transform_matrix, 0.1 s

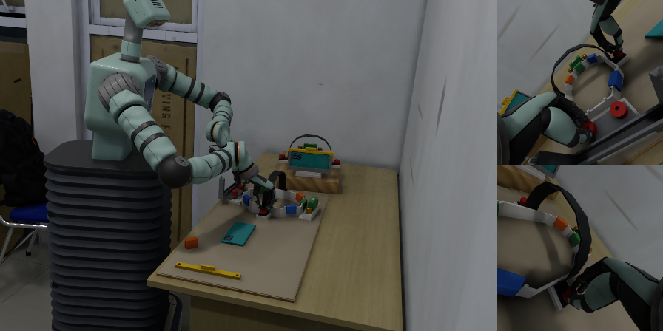R 512 -159 54, 0 0 -100, 100 2 0, 11, tips 13 27 105, 17 51 106, 3 52 106. L 436 25 64, 0 0 -100, -99 15 0, 11, tips 12 -28 104, 18 -51 106, 4 -51 105. Base. Camera 429 -1715 685, 2 95 -30, 100 0 6
right matrix: -0.015 1.000 0.002 0.512 1.000 0.015 -0.002 -0.159 -0.002 0.002 -1.000 0.054; gripper: 0.011; thumb: 0.013 0.027 0.105; index: 0.017 0.051 0.106; middle: 0.003 0.052 0.106
left matrix: -0.152 -0.988 0.003 0.436 -0.988 0.152 0.001 0.025 -0.002 -0.003 -1.000 0.064; gripper: 0.011; thumb: 0.012 -0.028 0.104; index: 0.018 -0.051 0.106; middle: 0.004 -0.051 0.105
base: 0.000 0.000 0.000

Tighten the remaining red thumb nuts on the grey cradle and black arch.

right matrix: -0.014 1.000 0.001 0.513 1.000 0.014 0.001 -0.158 0.001 0.001 -1.000 0.054; gripper: 0.012; thumb: 0.012 0.027 0.105; index: 0.018 0.052 0.105; middle: 0.003 0.051 0.106
left matrix: -0.152 -0.988 0.003 0.436 -0.988 0.152 0.000 0.025 -0.001 -0.003 -1.000 0.064; gripper: 0.012; index: 0.017 -0.051 0.105; middle: 0.004 -0.052 0.105
